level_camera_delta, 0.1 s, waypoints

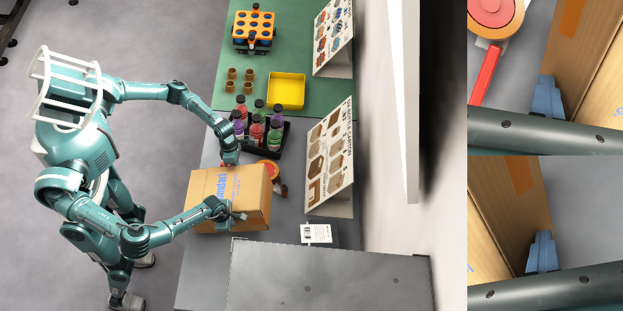R -40 1709 932, 27 94 21, -4 23 -97, 0. L -14 1709 1160, 24 93 -28, -18 -24 -95, 0. Base. Camera 2703, -2 81 59, 100 2 0

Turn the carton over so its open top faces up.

R505549504505501528501 L509549497502501528500 B500499500
